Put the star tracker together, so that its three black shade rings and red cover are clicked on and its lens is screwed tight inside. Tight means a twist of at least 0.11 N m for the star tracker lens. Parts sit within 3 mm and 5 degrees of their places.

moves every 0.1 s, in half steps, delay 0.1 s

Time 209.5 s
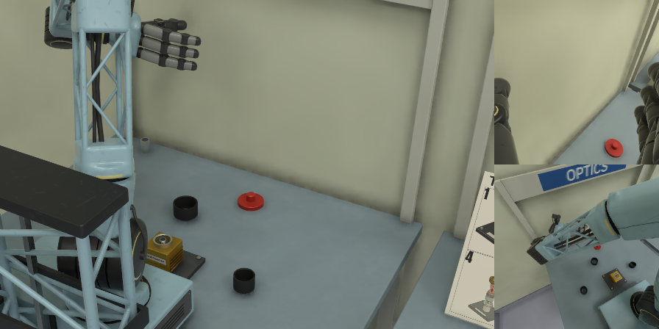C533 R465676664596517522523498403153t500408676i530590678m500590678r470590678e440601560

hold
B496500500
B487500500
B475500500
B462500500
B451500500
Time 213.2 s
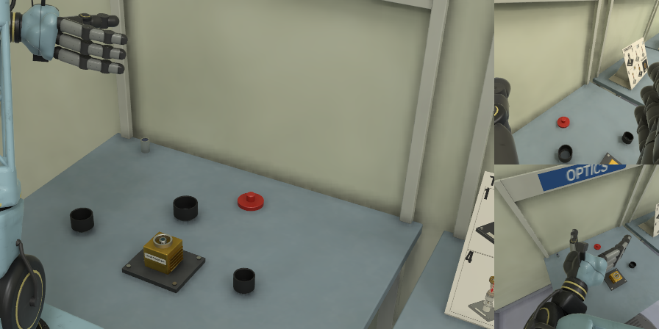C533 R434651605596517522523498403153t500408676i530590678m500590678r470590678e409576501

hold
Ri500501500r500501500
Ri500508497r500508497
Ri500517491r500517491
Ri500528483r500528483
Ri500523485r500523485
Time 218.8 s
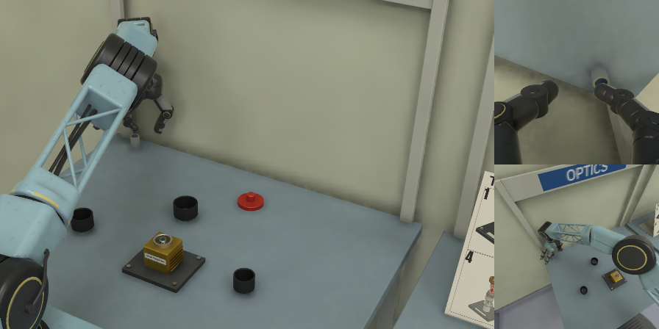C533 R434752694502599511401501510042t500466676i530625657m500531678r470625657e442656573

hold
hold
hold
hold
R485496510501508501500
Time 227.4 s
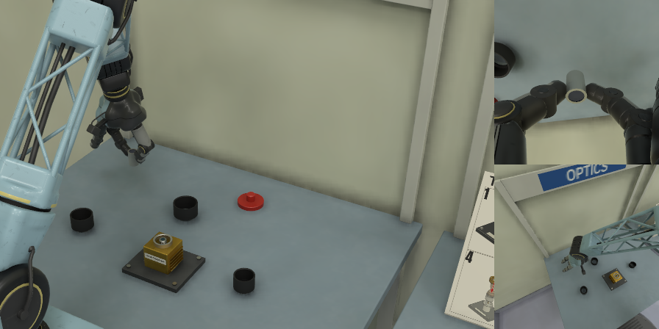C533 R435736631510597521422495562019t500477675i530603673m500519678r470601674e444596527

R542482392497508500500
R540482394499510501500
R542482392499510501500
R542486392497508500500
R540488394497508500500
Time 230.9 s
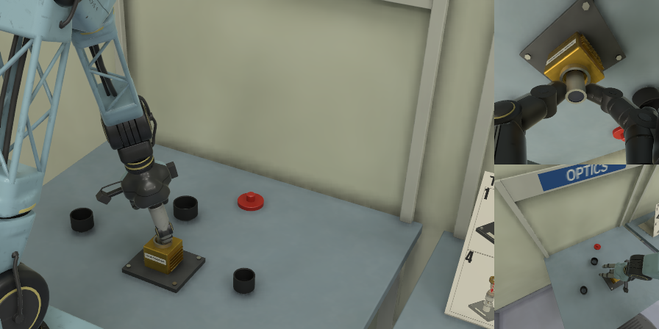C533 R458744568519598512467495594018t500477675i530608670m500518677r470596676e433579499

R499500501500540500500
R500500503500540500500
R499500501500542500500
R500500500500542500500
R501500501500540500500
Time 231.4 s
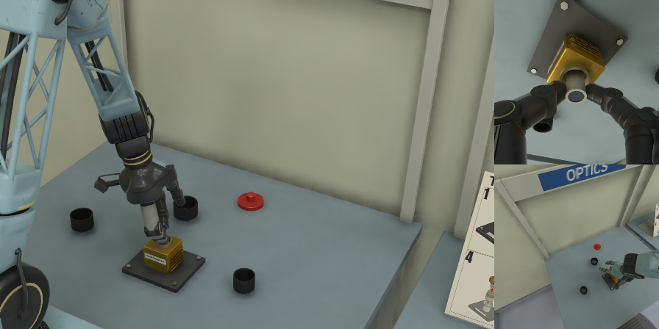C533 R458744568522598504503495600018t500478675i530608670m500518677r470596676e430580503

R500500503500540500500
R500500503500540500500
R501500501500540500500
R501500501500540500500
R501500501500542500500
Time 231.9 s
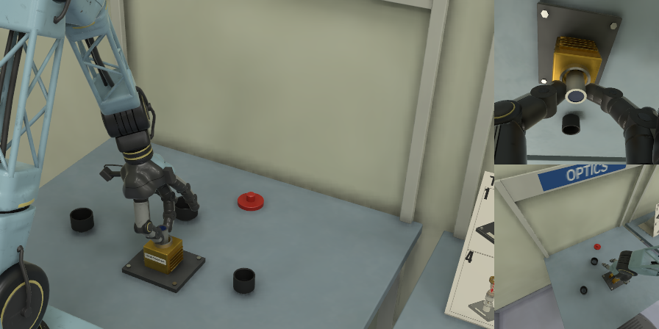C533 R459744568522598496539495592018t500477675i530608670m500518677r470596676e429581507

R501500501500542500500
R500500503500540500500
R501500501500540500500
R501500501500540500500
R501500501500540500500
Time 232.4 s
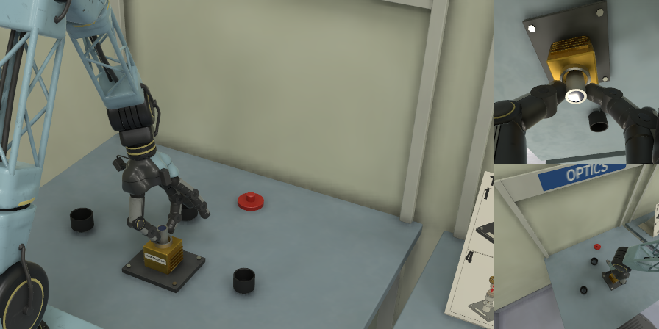C533 R459744568519598488569495572018t500477675i530608670m500518677r470596676e428582511

R501500501500540500500
R501500501500540500500
R501500501500542500500
R501500501500542500500
R501500501500540500500
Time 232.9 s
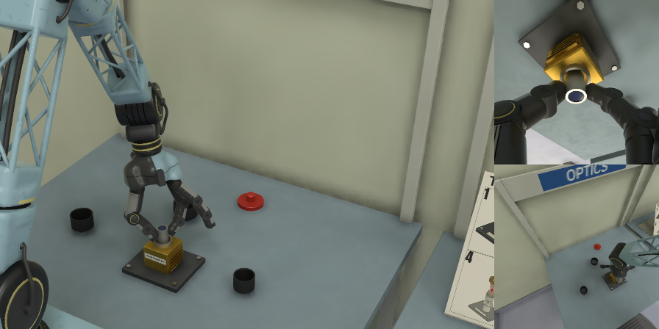C533 R459744568513597482591495542018t500477675i530608670m500518677r470596676e428584514

R503500500500540500500
R503500500500540500500
R501500501500540500500
R503500500500542500500e510504504
R503500500500542500500
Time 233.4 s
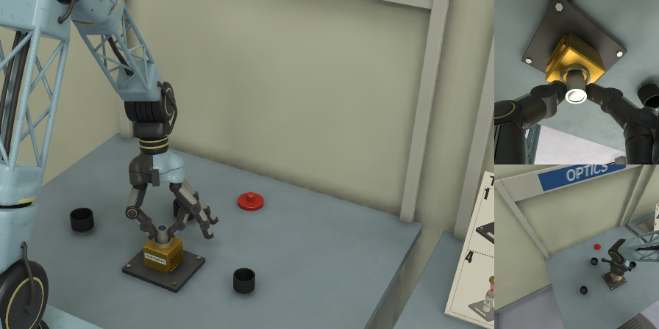C533 R459744568506597478600495507018t500477675i530608670m500518677r470596676e429585516

R503500500500540500500
R503500500500540500500
R501500499500540500500
R501500499500540500500
R503500500500542500500
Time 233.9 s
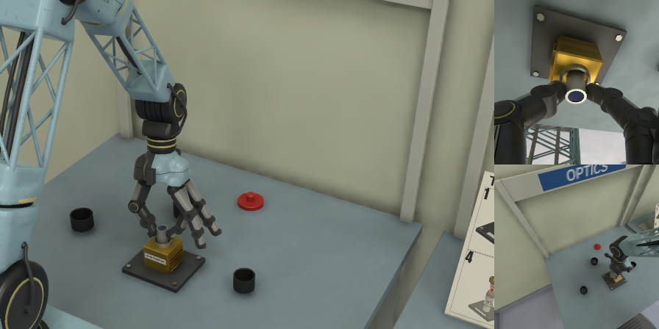C533 R459744568498597477595495470018t500477675i530608670m500518677r470596676e430586517

R501500499501542501500
R501500499501540501500
R501500499500540500500
R501500499500540500500
R501500499500540500500
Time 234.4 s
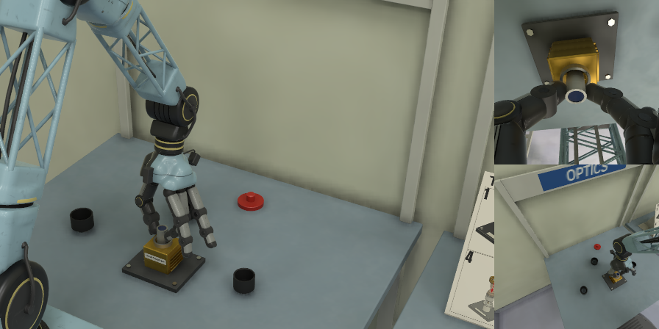C533 R459744568490597480578495438018t500477675i530608670m500518677r470596676e431586518

R501500499500540500500
R501500499500542500500
R501500499500540500500
R501500499500524500500
R501500499500508500500
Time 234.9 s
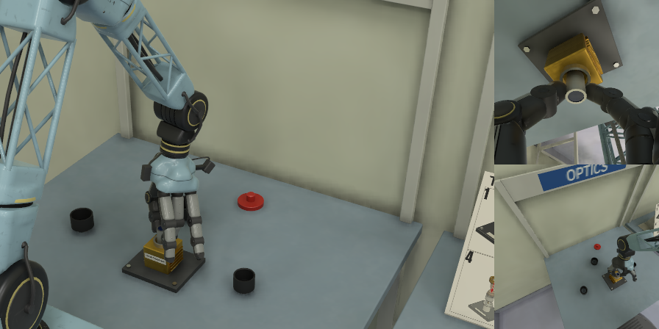C533 R459744568484597485550495414018t500477675i530608670m500518677r470596676e431586517

hold
hold
R501500499500498500500t500508497m500487495
R501500499501494501500t500501500m500499500
R500500500503486503500t500499500m500501500
R500500500506472503500
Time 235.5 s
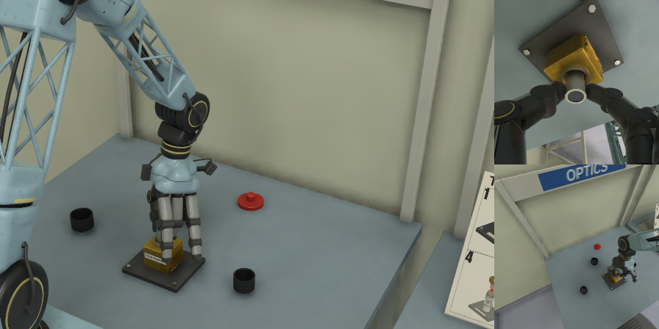C533 R459744568483597485548495413019t500476675i530608670m500519677r470596676e431586517

R500502500511444503500t500500499m500501500
R499500499518418504500t500499500
R499498499520404503500t500495500i500501499m500505500r500502499
R499498499521402501500t500495500i500508494m500506500r500514492e518488467
R497498500520402500500i500507495r500517491
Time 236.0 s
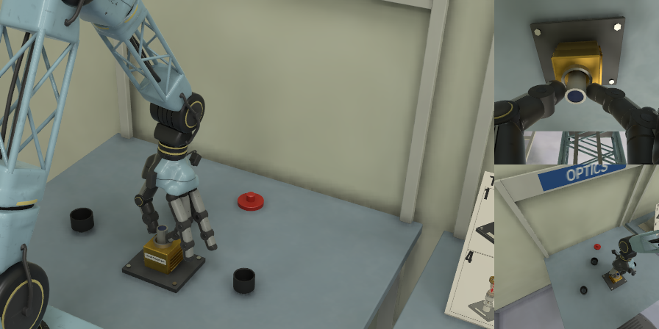C533 R459744568487599489587505451025t500474675i530608670m500522678r470596676e434585513

R500498497517400500500t500499500i500514489r500516490
R499498499514400497500r500514490
R499498499513402496500i500509493r500512491
R499498499511402494500i500509492
R499498499511400494500i500505496r500505496
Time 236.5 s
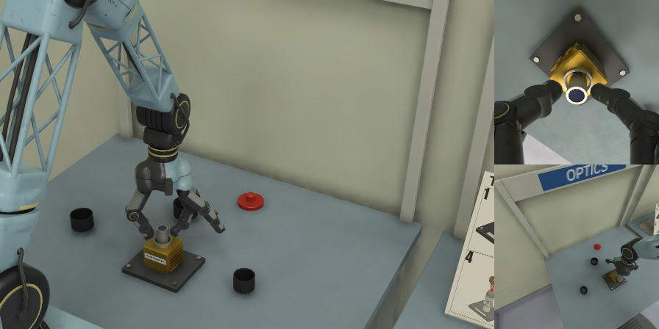C533 R459744568496600496592505538033t500471676i530618663m500527678r470620661e437582506

R499500499507400496500i500503497
R500500500503402497500
R501500501500402500500e534506486
R500500500499400501500
R501500499499400501500
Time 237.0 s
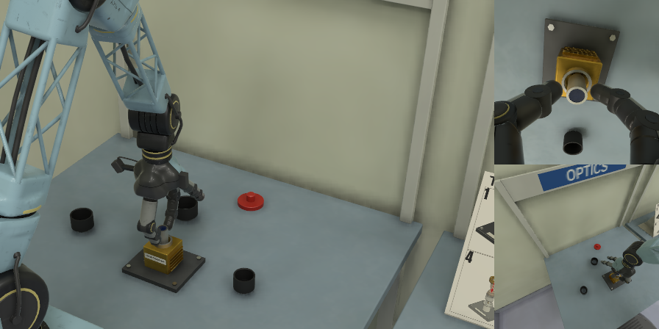C533 R458744568500600500528500596033t500471675i530624657m500527678r470624657e441581501

R501502499500402500500
R500502500500402500500
R501500499500400500500
R500500500500400500500e542510483
R500500500500402500500
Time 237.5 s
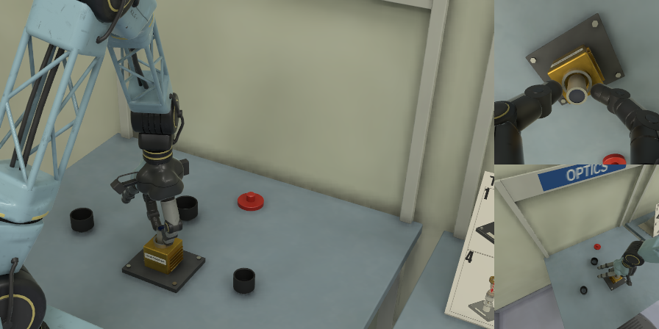C533 R459744568500600500442500581033t500471675i530624657m500527678r470624657e450583497

R501500499500402500500
R500500500500400500500
R500502500500400500500
R501500501500402500500t500501500m500499500
R500500500500402500500t500504500m500495500
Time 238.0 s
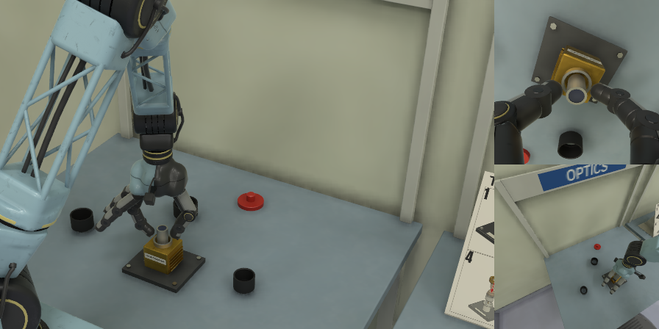C533 R459744568500600500400500505033t500471675i530624657m500527678r470624657e461586492

R500500500500408500500e554522483
R501502499499442499500t500504500m500495500
R500500500500484500500t500504500m500495500
R497500500500512500500t500504500m500499500
R500500500500528500500t500499500
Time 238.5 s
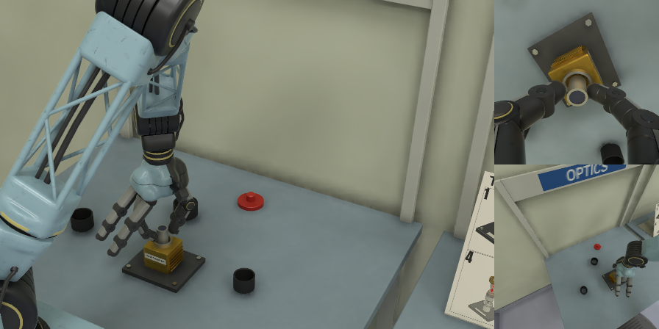C533 R459744568500600500415500447023t500475675i530624657m500522678r470624657e470590489

R500500500500558500500t500507497i500497503m500487495r500497502
R500500500500586500500t500515494i500493506m500474489r500493506
R499498501500600500500t500521491i500493506m500466483r500493506
R501498501500602500500i500492506m500468484r500492506
R501498501500600500500i500492506m500469485r500492506
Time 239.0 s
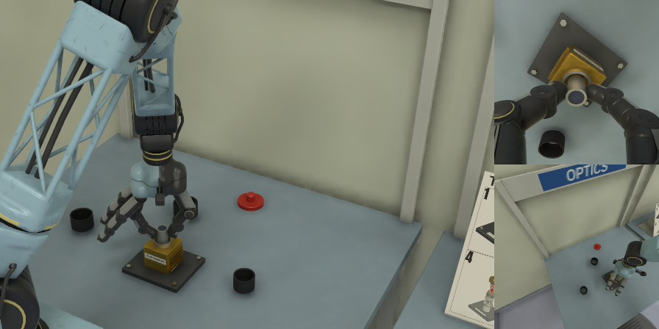C533 R458744568500600500400500501018t500478675i530619662m500519677r470619662e462587493

R501498501500600500500t500519492i500492506r500492506
R501496501501602499500i500492505m500470486r500492505
R501496501501602499500t500519493i500492505r500492505
R501498501500602500500t500518493i500492505r500493504
R503498500500600500500i500492504m500471486r500492504
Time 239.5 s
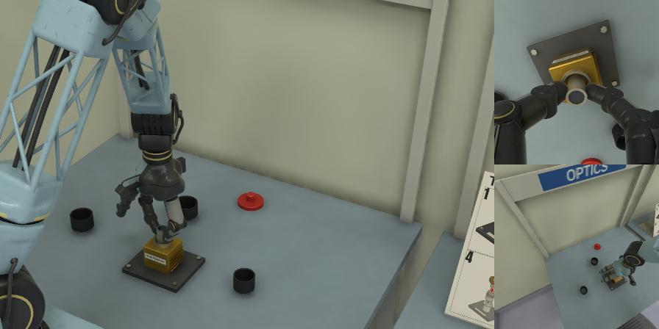C533 R458744568500600500440500580018t500478675i530607670m500519677r470606670e450583497

R503498500500600500500m500471487
R503496500500602500500i500496502r500494503
R503496500500602500500t500517493i500495502m500472487r500495502e472496509
R501498499500600500500
R501498499500600500500
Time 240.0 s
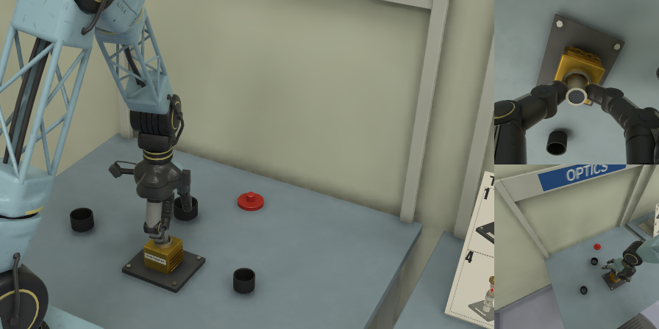C533 R458744568500600500526500597018t500478675i530598675m500519677r470597675e442582501

R501498499500602500500
R501498499499602499500
R501498496500602500500t500517494m500473488
R500498497500600500500
R500496497500600500500
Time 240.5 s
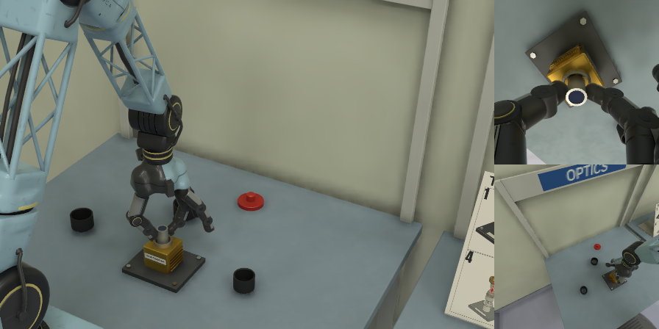C533 R459744569500600500592500538018t500478675i530595676m500519677r470595676e434581504

R500498497499602501500
R500498497500602500500t500516494m500474489
R499498496500600500500t500515494m500475489
R497498497500600500500m500476490
R497498497499602501500t500514494m500477490e477502509
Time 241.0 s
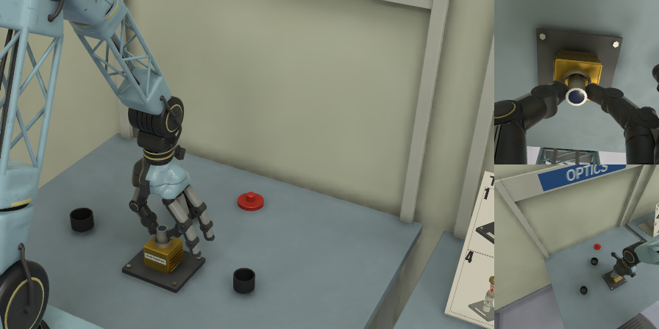C533 R459744568500600501587500451018t500478675i530595676m500519678r470595676e427581508

R497498497499602501500t500513495m500478491
R497498497500600500500
R496498499500600500500
R496498499499600501500
R497498500499594501500
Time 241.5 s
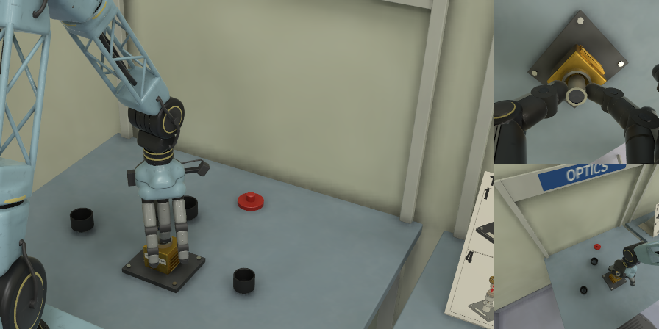C533 R459744568500600501514501401019t500478675i530595676m500519678r470595676e421581511

R497498500500562500500m500479491
hold
hold
hold
R496498501500496500500t500506498m500489496
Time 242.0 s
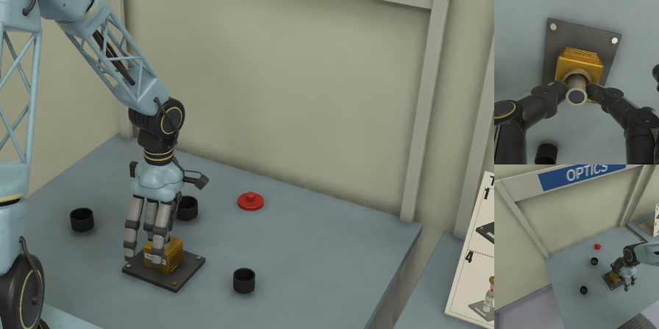C533 R459744568500600500468500405019t500478675i530595676m500519678r470595676e417582513

R497498500500492500500t500499500m500499500
R497498500500484500500m500501500
R497498500500470500500
R497500500500442500500t500499500
R500500500500416500500m500501500
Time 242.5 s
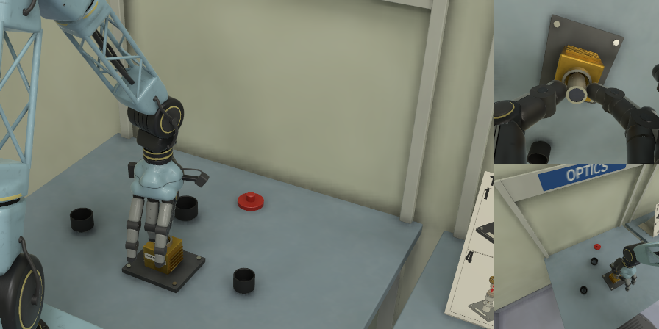C533 R459744568500600500479500402022t500476675i530595676m500522678r470595676e417582512

R500500500500402500500t500495500i500502499m500505500r500502499
R500500500500400500500t500494500i500515492m500506500r500515492
R500500500500400500500t500496500i500517491r500520489e534498486
R501500499500400500500i500516490m500502500r500519488
R501500499500400500500i500515489r500514490
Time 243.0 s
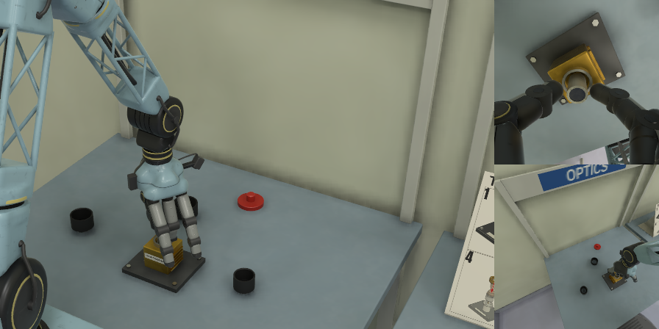C533 R458744568500600500558500419033t500471676i530607670m500527678r470607670e424581509

R500500500500400500500i500513490r500510492
R500500500500400500500r500507494
R501498499500400500500i500505496
R500498500500400500500r500502498
R500500500500400500500
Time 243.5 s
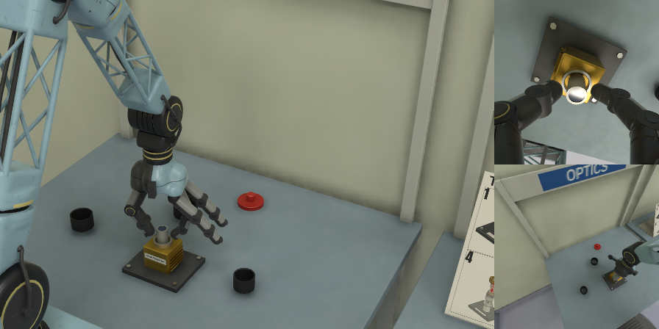C533 R459744568500600500600500496034t500471676i530623658m500528678r470623658e431581506

R500502500500400500500
R501500499500400500500e535502484
R501498499500400500500
R501500499499400501500
R500502500499400501500
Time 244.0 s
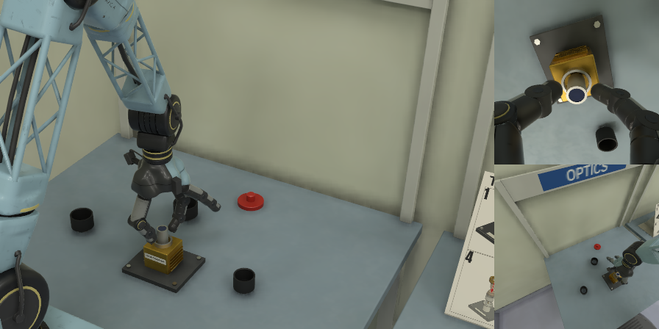C533 R459744568501600500565499576034t500471676i530624657m500528678r470624657e438581502

R500500500500400500500
R501500499500400500500
R500500500500400500500
R500500500500400500500
R500500500500402500500
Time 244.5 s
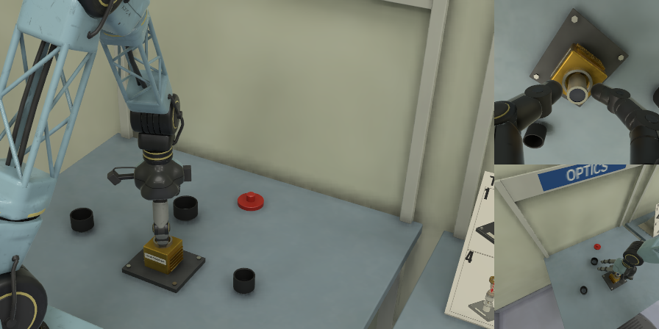C533 R459744568500600500480500598034t500471676i530624657m500528678r470624657e446582499

R501500499500402500500e544510484
R500502500499400501500
R501500499500400500500
R500500500500400500500
R500500500500400500500
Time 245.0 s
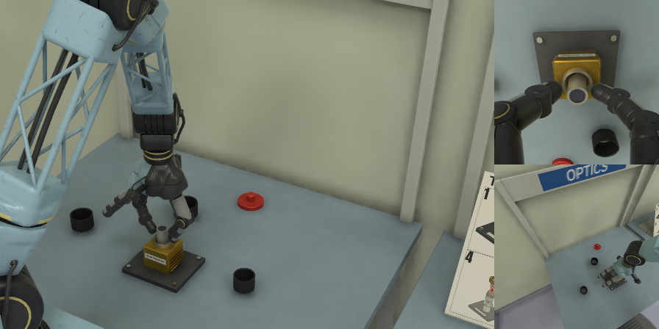C533 R459744568500600500411500545034t500471676i530624657m500528678r470624657e456585495

R501500501500400500500t500501500m500498500
R500500500500400500500t500504500m500494500
R499500499500408500500
R500502500500444500500t500504500m500494500e534518488
R500500500500484500500t500504500m500495500
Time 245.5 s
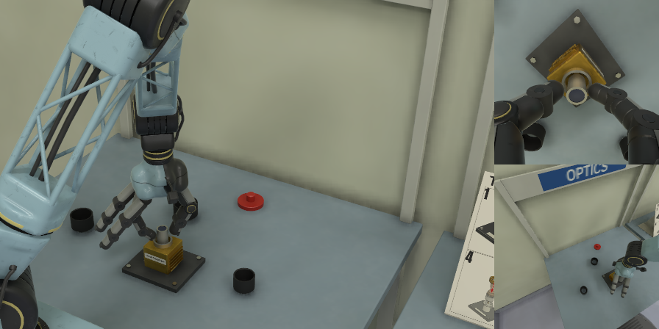C533 R459744568500600500409500459027t500473676i530624657m500523678r470624657e467589490

R500500500500512500500t500504500m500499499
R500500500500528500500t500501500m500496499
R500500500500558500500t500507497i500496504m500485494r500497503
R500500500500586500500t500513495i500493506m500476490r500494505
R499498501500598500500t500515494i500493506m500473488r500492506
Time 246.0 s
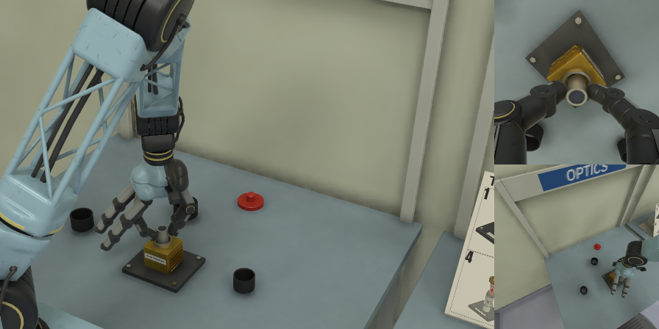C533 R459744568500600500405500470020t500477675i530624657m500520678r470624657e466589491

R501498501500602500500t500515494i500492506r500492506
R501498501500602500500i500492506r500492506
R501498501500602500500i500492506r500492505
R501498501500602500500i500492505m500475489r500492505
R503498500500602500500i500492505r500492505
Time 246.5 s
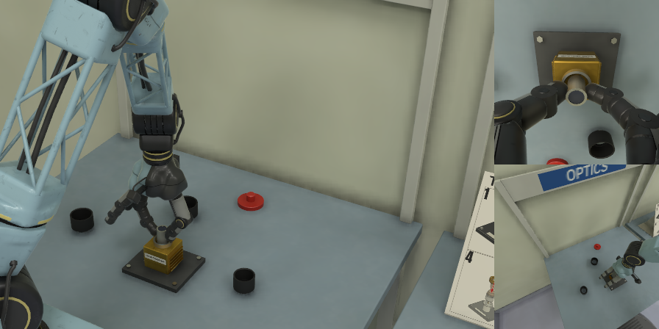C533 R458744568499600500418500557018t500478675i530612667m500519677r470612667e454584496

R503498500500600500500i500493504r500493504
R503498500501600499500i500493504r500493504
R503498500499602499500r500493504
R503498500499602499500i500496502r500494503
R503498500500602500500i500497501r500494503e473494510
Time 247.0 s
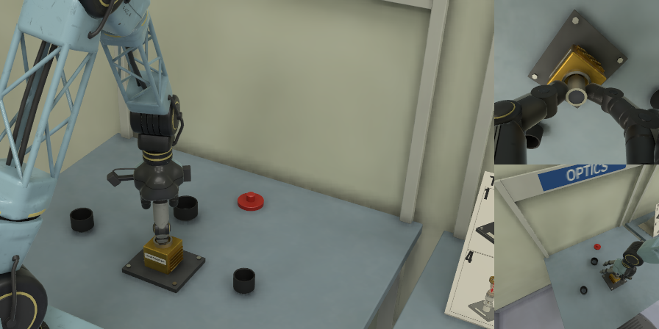C533 R458744568500600500494500600018t500478675i530601674m500519677r470601673e444582500

R503496497500602500500
R503498497500602500500i500497501
R501498499500600500500i500496501
R503498497500600500500
R500498497500602500500
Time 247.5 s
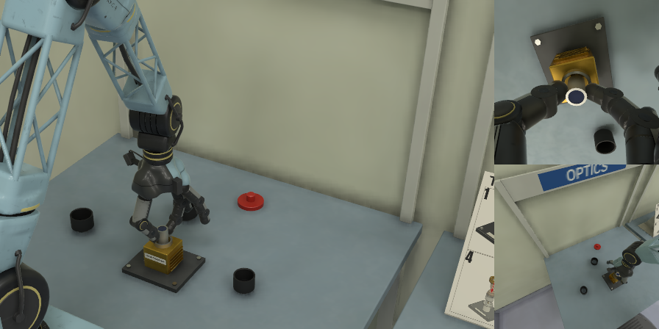C533 R459744568500600500576500565018t500478675i530596676m500519677r470595676e437581503

R500498497500602500500
R500498497500602500500
R500498497500600500500
R500498497499600501500
R499498499499600501500
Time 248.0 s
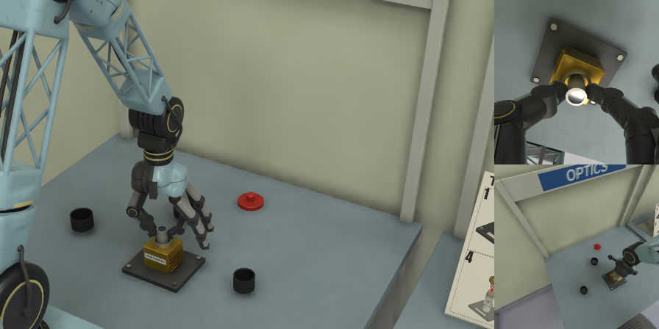C533 R459744568500600501598500480018t500478675i530594676m500519677r470595676e430581507

R499498499500602500500
R497498497499602499500e475500509
R497498497500602500500
R497498500499600501500
R497498500500600500500
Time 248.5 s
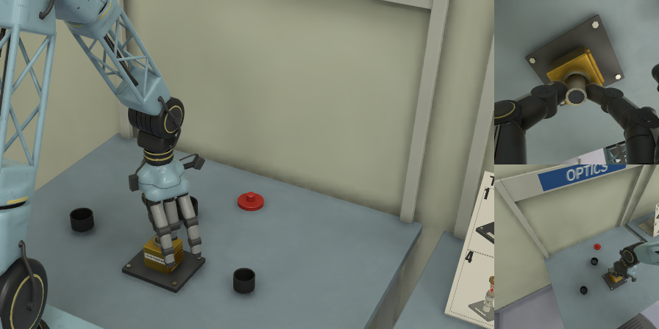C533 R459744568500600500544500410018t500478675i530594676m500519677r470595676e423581510

R497498500500600500500
R497498500500594500500
R497498500500560500500
R497498500500524500500
hold
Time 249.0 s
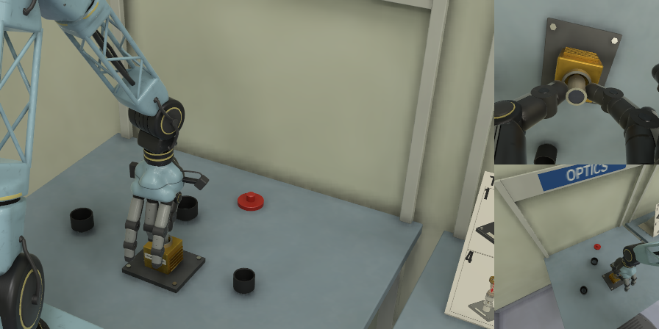C533 R459744568500600500466500406018t500478675i530594676m500519678r470595676e416582513

hold
R497498503500496500500t500511496m500481493
R497498503500492500500t500504499m500493498
R496498501500484500500t500499500m500500499
R497498500500470500500m500500499
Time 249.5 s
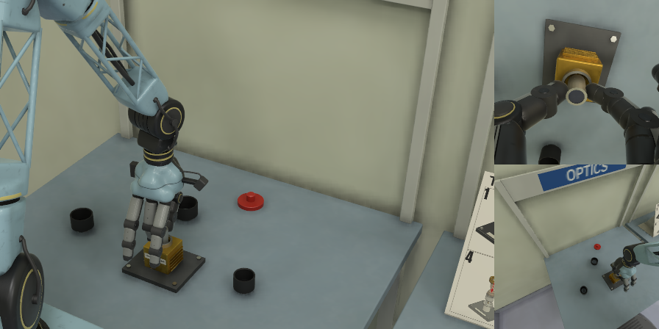C533 R459744568500600500465500406019t500478675i530594676m500520678r470595676e416582513

R497500500500440500500t500499500m500500499
R500500500500414500500t500499500
R501500499500400500500t500497500i500504498m500503500r500504498
R503500500500398500500t500495500m500505500
R500500500500398500500t500496500
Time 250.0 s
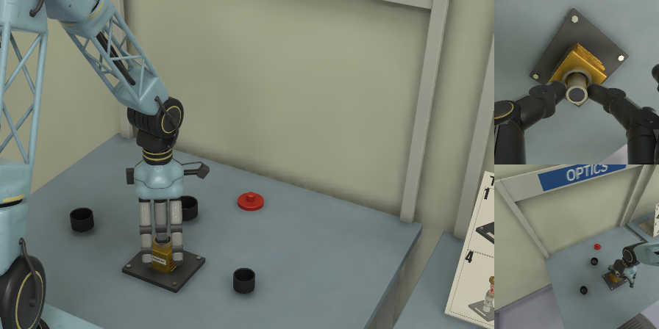C533 R459744568500600500521500402024t500475675i530595676m500522678r470595676e421581511

R500498500500400500500t500498500i500512494r500512493
R500498500500400500500i500515492r500515491
R500500500500398500500t500499500i500519488r500515491e532498484
R500500500500398500500i500513491r500511493
R501500499500400500500i500510492r500509494
